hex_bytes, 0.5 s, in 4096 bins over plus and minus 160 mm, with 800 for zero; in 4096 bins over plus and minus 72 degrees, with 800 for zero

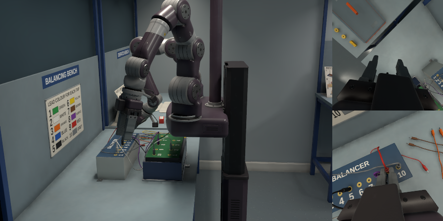R -197 546 1789, -60 76 24, 38 0 93, 10. L -146 357 1121, -23 97 -11, -48 -1 88, 50. Base. Camera 696, 0 24 97, 100 2 0

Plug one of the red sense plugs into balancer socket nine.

7B9806864800800800FFF7FC7FB7FE800800800776800800800
